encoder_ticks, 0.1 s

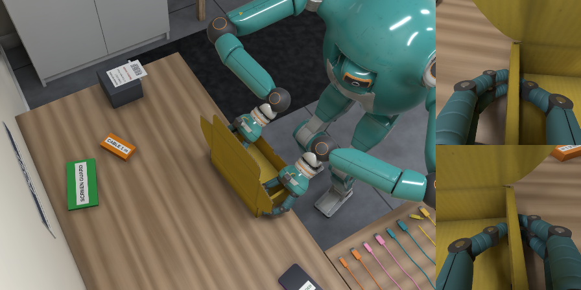R joints 93 46 -75 113 -158 94 5, 600 -93 29, 78 -15 -60, -16 -99 5, 5, tips 0 -8 142, 12 14 145, -12 14 145. L joints 87 59 -69 114 -155 72 -9, 626 130 28, 77 -6 -63, -8 -100 -1, 4, tips 0 15 144, 12 -6 146, -12 -6 146. Torso joints 383. Base. Camera 1104 431 1199, -37 -40 -84, -75 66 2
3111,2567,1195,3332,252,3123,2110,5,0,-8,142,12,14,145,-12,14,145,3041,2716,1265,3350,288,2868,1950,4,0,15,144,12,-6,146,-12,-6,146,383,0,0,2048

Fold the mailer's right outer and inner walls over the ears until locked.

3120,2559,1164,3325,236,3113,2135,0,0,-10,143,12,6,142,-12,7,142,3033,2708,1257,3343,271,2865,1957,0,0,4,139,12,4,141,-12,5,141,383,0,0,2048
